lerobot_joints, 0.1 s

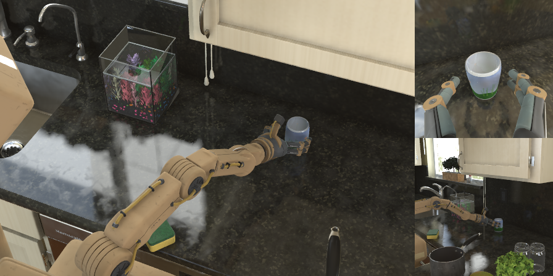R joints 17 71 56 3 -18 96, 657 -186 973, 89 -27 -35, -29 -96 0, 79, tips 0 -48 123, 10 46 123, -10 46 123. Torso joints 470. Camera -557 -510 2223, 64 29 -71, 40 -91 -2
{"j1.pos": 17.5, "j2.pos": 71.0, "j3.pos": 55.6, "j4.pos": 3.1, "j5.pos": -18.4, "j6.pos": 96.1, "grip.pos": 75, "thumb_x.pos": 0.0, "thumb_y.pos": -47.6, "thumb_z.pos": 122.7, "index_x.pos": 9.7, "index_y.pos": 46.1, "index_z.pos": 123.3, "middle_x.pos": -9.7, "middle_y.pos": 46.1, "middle_z.pos": 123.3, "t1.pos": 469.5}

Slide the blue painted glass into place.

{"j1.pos": 17.3, "j2.pos": 77.6, "j3.pos": 44.1, "j4.pos": 4.8, "j5.pos": -14.5, "j6.pos": 92.7, "grip.pos": 69, "thumb_x.pos": 0.0, "thumb_y.pos": -44.6, "thumb_z.pos": 122.7, "index_x.pos": 9.7, "index_y.pos": 42.5, "index_z.pos": 123.3, "middle_x.pos": -9.7, "middle_y.pos": 42.5, "middle_z.pos": 123.3, "t1.pos": 469.6}
